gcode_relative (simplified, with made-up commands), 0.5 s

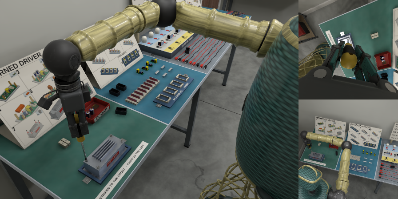R 617 311 219, -1 0 -100, 80 -61 -1, 31. Base. Camera 197 647 726, 37 -69 -62, -87 -49 3

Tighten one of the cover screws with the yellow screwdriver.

G91 G1 X1.4 Y-0.6 Z-7.9 A0.0 B0.0 C-6.2 S25.5
